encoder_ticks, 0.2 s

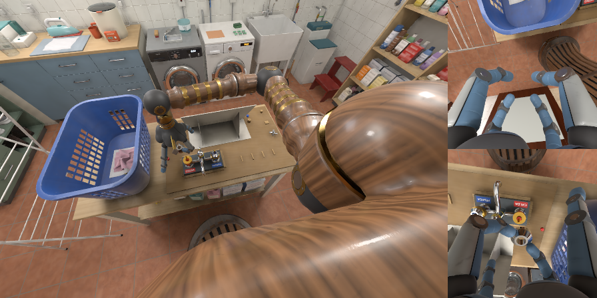R joints 31 77 -92 120 77 -95 51, 533 -20 1043, 1 0 -100, 80 61 1, 37, tips 0 -32 163, 126 0 173, 0 25 163, -115 0 177. L joints 102 100 -66 132 114 -100 144, 385 480 1306, 0 0 -100, 34 -94 0, 60, tips 0 40 178, 40 0 178, 0 -40 179, -40 0 178. Torso joints 427. Base. Head -28 58. Camera 95 -29 1657, 46 -25 -85, -47 -88 0
2404,2923,1000,3411,2921,971,2627,37,0,-32,163,126,0,173,0,25,163,-115,0,177,3207,3189,1297,3552,3346,911,3692,60,0,40,178,40,0,178,0,-40,179,-40,0,178,427,0,0,2048,1729,2711

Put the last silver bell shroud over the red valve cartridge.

2419,2891,961,3393,2880,993,2600,23,0,-28,161,130,0,171,-1,18,158,-116,0,177,3207,3189,1297,3552,3345,911,3692,60,0,40,178,40,0,179,0,-40,178,-40,0,179,428,0,0,2048,1730,2711
